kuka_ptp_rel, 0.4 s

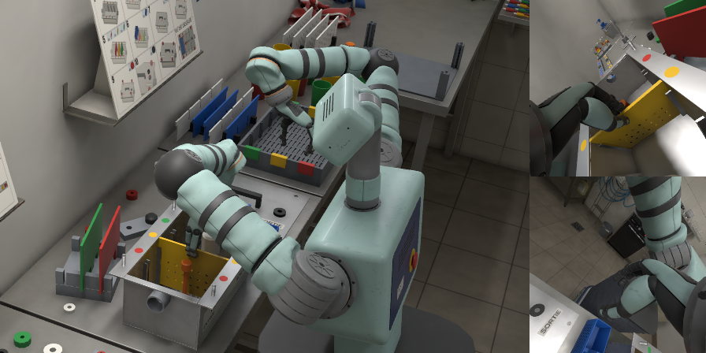R joints 110 100 -86 122 -100 150 -6, 280 -331 252, 0 0 -100, -100 8 0, 48, tips 13 9 105, 20 70 106, 6 70 106. L joints 121 16 -98 92 -113 133 -42, 378 -3 130, 1 6 -100, 8 -100 -6, 1, tips 13 -31 105, 20 -44 106, 6 -46 105. Torso joints 228. Base. Camera -190 1382 1256, 25 -81 -53, -93 -36 11

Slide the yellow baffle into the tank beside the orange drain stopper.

R: GRIP(48.7)
L: PTP_REL {A1 -0.66, A2 -0.29, A3 -0.16, A4 0.01, A5 -0.21, A6 -0.49, A7 0.63}
L: GRIP(6.6)
L: SET_thumb({thumb_x -0.9, thumb_y 7.8, thumb_z 1.6})
L: SET_index({index_x 0.8, index_y -6.1, index_z 1.4})
L: SET_middle({middle_x 0.3, middle_y -5.5, middle_z 1.2})
